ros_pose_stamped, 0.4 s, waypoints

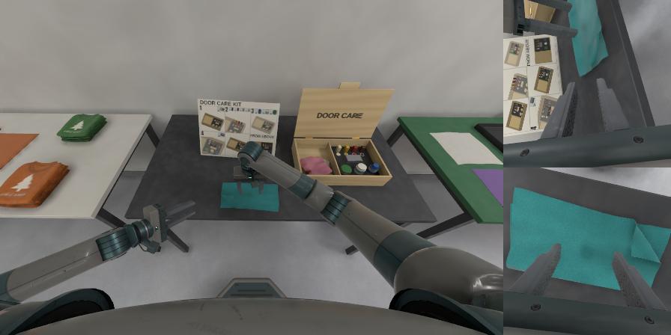R 548 8 55, 2 1 -100, -4 100 1, 79. L 438 242 111, 65 -57 -50, -57 7 -82, 31. Base. Head 0 52. Camera 129 3 770, 61 0 -79, 0 -100 0
right_pose: {position: {x: 0.5481, y: 0.0077, z: 0.0545}, orientation: {x: -0.019, y: 1.000, z: 0.003, w: 0.009}}
right_gripper: {position: 0.0791}
left_pose: {position: {x: 0.4384, y: 0.2417, z: 0.1114}, orientation: {x: -0.484, y: 0.719, z: -0.482, w: 0.128}}
left_gripper: {position: 0.0306}
base: {forward: 0.0000, left: 0.0000, turn_left: 0.000}
head: {pan: 0.000, tilt: 0.906}

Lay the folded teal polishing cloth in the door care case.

right_pose: {position: {x: 0.5497, y: 0.0118, z: 0.0207}, orientation: {x: -0.004, y: 1.000, z: -0.002, w: 0.004}}
left_pose: {position: {x: 0.4358, y: 0.2466, z: 0.1135}, orientation: {x: -0.484, y: 0.719, z: -0.482, w: 0.129}}
base: {forward: -0.0001, left: 0.0000, turn_left: 0.000}
